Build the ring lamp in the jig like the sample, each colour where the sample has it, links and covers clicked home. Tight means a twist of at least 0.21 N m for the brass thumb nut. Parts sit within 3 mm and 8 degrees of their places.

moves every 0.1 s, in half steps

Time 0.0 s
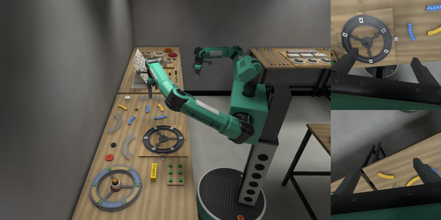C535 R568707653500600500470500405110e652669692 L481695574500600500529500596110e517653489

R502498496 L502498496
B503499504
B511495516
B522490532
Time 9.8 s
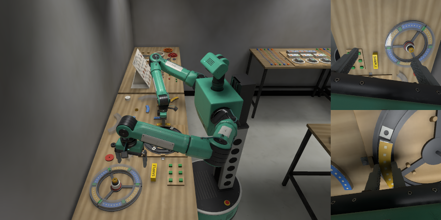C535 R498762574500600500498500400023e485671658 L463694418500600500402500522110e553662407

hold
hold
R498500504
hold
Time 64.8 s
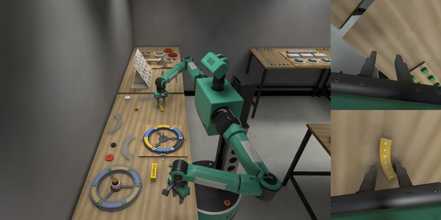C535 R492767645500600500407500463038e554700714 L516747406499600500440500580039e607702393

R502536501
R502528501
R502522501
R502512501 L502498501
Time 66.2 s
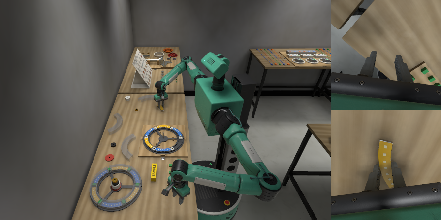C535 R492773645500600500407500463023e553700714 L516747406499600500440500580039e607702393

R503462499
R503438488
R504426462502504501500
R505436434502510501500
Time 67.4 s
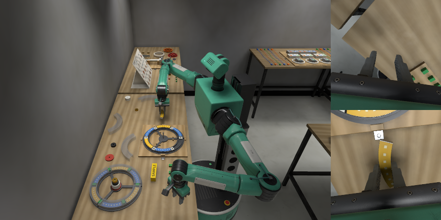C535 R496758599500600500400500497023e505696691 L516747406499600500440500580039e607702393

R537498398500528500500e402492397
R542500398498528499500e410496387
R543498399498530499500
R545500400500530500500
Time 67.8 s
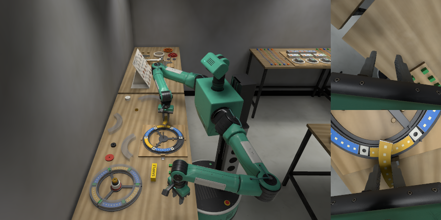C535 R503758577500600500402500518023e485695668 L516747406499600500440500580039e607702393

R547498401500528500500
R547498401497528501500
R545498400497528501500e460498364
R544498402500528500500 Le496498500
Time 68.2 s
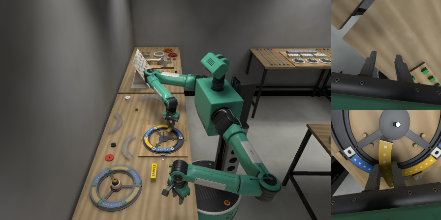C535 R512758555500600500407500537023e473695639 L516747406499600500440500580039e607702393

R544498402500524500500
R545502404498520499500
R543504405497514501500
R538514421497508501500
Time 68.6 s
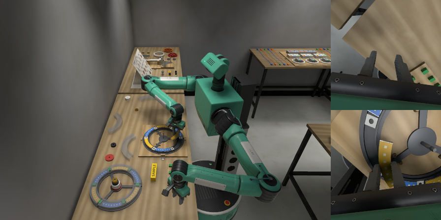C535 R521758535500600500414500550023e470696612 L516747406499600500440500580039e607702393

R524524452
R512528479500502500500
hold
hold
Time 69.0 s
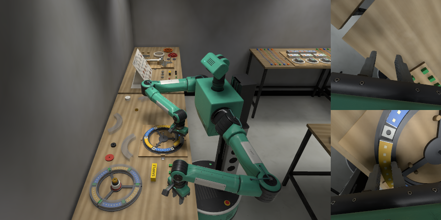C535 R524763527500600500415499552023e471700603 L516747406499600500440500580039e607702393

R501498503
hold
R502504501
R504514502497500501500
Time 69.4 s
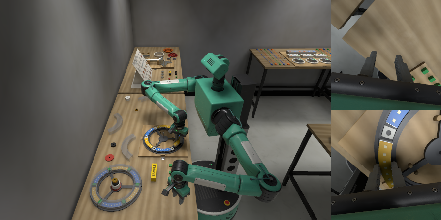C535 R524764527500600500415499552023e471700603 L516747406499600500440500580039e607702393

R503520503
R501520503497500501500
R501518503
R501514503
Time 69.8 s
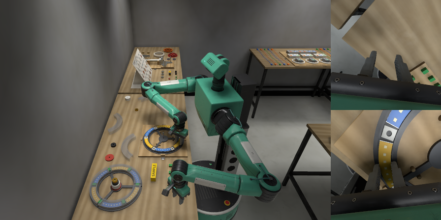C535 R524768527499600499415500552023e471703603 L516747406499600500440500580039e607702393

R501510503
hold
hold
R502500501500500500514
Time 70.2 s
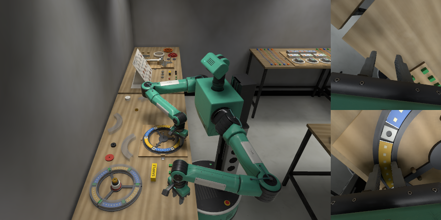C535 R524769527499600499415500552023e471703603 L516747406499600500440500580039e607702393

hold
hold
hold
hold
R503480499e499482497
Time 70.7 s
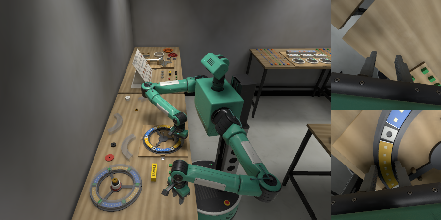C535 R524769527499600499415500552037e471704603 L516747406499600500440500580039e607702393

R501456492500498500500
R501450463500488500500
R502462428500476500500
R501478404500466500500
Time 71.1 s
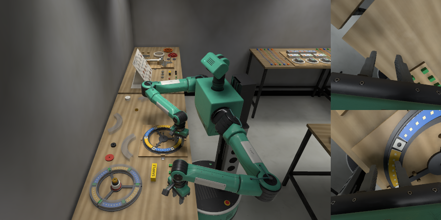C535 R524761517500600499409500542037e472698597 L516747406499600500440500580039e607702393

R502490398500462500500
R502496398500460500500
R502498398499458502500
R503500401499462502500
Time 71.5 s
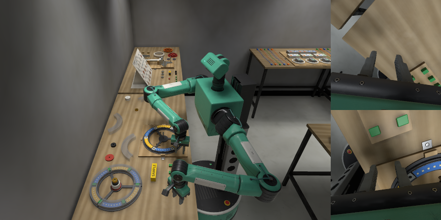C535 R524760495500600500401500514037e477698578 L516747406499600500440500580039e607702393

R503500405500470500500
R501504426500482500500
R501506450497492501500
R500506476
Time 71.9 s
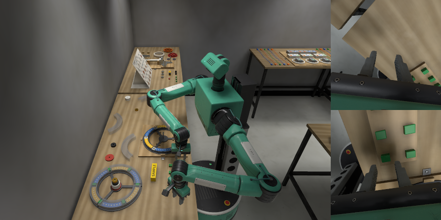C535 R523761481500600500400500502037e484699565 L516747406499600500440500580039e607702393

R501502494
hold
R502498501500500500500
R502498501
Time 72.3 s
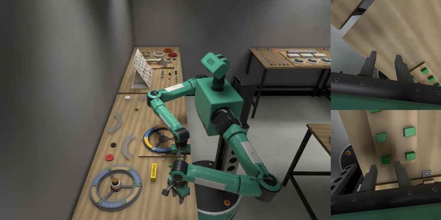C535 R523761480500600500400500502037e484699565 L516747406499600500440500580039e607702393

R501500503
R501514503
R501532503
R503540503500498500500
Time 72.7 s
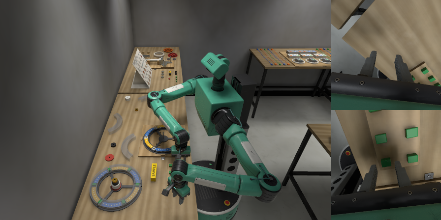C535 R523766480500600500400500502037e484701564 L516747406499600500440500580039e607702393

R500536504
R503528503
R501522503
R501512503
